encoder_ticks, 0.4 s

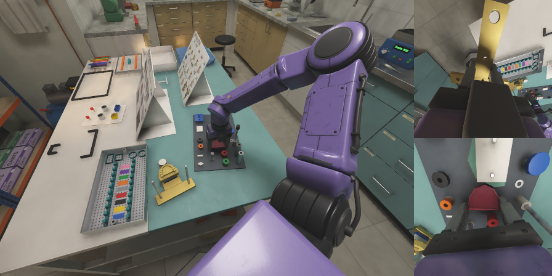R joints 152 45 -2 115 107 52 34, 428 -379 29, 0 0 -100, -41 -91 0, 69. L joints 155 -15 -28 83 54 -98 35, 522 319 315, 0 0 -100, 51 -86 0, 34. Torso joints 736. Base. Head -40 49. Camera 111 -51 600, 50 -42 -75, -64 -77 0
3772,2559,2022,3357,3265,2635,2431,69,3811,1880,1724,2990,2662,935,2448,34,736,0,0,2048,1593,2602

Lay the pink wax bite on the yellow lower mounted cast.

3830,2492,2111,3412,3309,2705,2414,65,3809,1881,1724,2987,2662,934,2449,26,737,0,0,2048,1594,2602
